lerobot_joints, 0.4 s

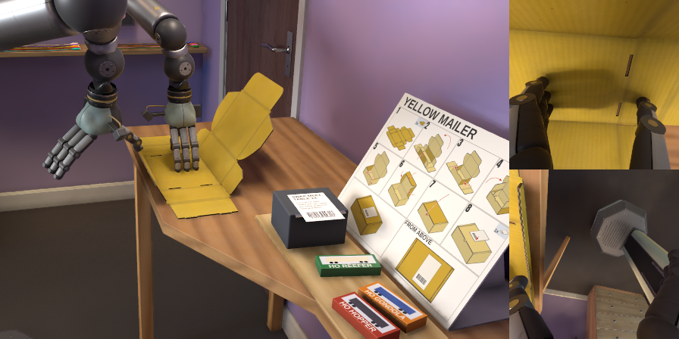R joints 114 46 -114 140 -62 11 -22, 334 -134 906, -9 19 -98, -90 -43 0, 126, tips 0 -102 125, 23 102 129, 0 102 129, -23 102 129. L joints 104 11 -120 88 -63 14 78, 553 48 837, 1 0 -100, -1 100 0, 126, tips 0 76 145, 23 -74 146, 0 -74 147, -23 -73 146. Torso joints 674. Base. Camera 258 -1339 1386, 31 87 -38, 95 -32 5
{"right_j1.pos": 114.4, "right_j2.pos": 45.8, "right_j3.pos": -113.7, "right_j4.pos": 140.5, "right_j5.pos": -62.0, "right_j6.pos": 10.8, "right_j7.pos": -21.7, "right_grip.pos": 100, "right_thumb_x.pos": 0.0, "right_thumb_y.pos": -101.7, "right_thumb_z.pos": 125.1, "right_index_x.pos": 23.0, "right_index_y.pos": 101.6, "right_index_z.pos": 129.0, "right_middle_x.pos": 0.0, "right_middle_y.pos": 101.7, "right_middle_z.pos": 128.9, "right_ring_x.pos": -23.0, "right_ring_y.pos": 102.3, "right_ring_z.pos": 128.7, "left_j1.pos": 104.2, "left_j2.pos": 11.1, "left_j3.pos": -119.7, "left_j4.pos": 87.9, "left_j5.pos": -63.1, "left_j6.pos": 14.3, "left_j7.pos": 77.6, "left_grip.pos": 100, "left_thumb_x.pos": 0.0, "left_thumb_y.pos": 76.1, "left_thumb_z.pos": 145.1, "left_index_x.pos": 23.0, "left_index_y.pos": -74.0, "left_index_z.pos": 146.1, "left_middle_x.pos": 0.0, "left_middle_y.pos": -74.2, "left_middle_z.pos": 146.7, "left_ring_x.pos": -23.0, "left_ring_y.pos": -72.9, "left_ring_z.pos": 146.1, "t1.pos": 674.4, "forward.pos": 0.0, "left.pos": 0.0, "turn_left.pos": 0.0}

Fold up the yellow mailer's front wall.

{"right_j1.pos": 119.9, "right_j2.pos": 57.9, "right_j3.pos": -116.7, "right_j4.pos": 137.2, "right_j5.pos": -66.7, "right_j6.pos": 14.8, "right_j7.pos": -21.4, "right_grip.pos": 100, "right_thumb_x.pos": 0.0, "right_thumb_y.pos": -102.6, "right_thumb_z.pos": 124.6, "right_index_x.pos": 23.0, "right_index_y.pos": 102.0, "right_index_z.pos": 128.7, "right_middle_x.pos": 0.0, "right_middle_y.pos": 102.0, "right_middle_z.pos": 128.3, "right_ring_x.pos": -23.0, "right_ring_y.pos": 102.0, "right_ring_z.pos": 128.6, "left_j1.pos": 103.6, "left_j2.pos": 12.9, "left_j3.pos": -119.1, "left_j4.pos": 94.8, "left_j5.pos": -62.7, "left_j6.pos": 11.3, "left_j7.pos": 80.1, "left_grip.pos": 93, "left_thumb_x.pos": 0.0, "left_thumb_y.pos": 65.3, "left_thumb_z.pos": 149.5, "left_index_x.pos": 23.0, "left_index_y.pos": -69.3, "left_index_z.pos": 147.7, "left_middle_x.pos": 0.0, "left_middle_y.pos": -69.2, "left_middle_z.pos": 147.6, "left_ring_x.pos": -23.0, "left_ring_y.pos": -71.0, "left_ring_z.pos": 148.1, "t1.pos": 673.9, "forward.pos": -0.1, "left.pos": 0.0, "turn_left.pos": 0.0}
